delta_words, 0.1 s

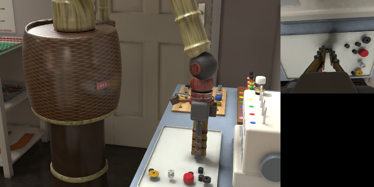R 178 577 1066, 0 100 0, -24 0 -97, 13. Base. Camera 608, 0 34 94, 100 1 0

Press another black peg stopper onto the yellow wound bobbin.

R right 16 up 9 away 44 tipaway 0 close 13 B500500500
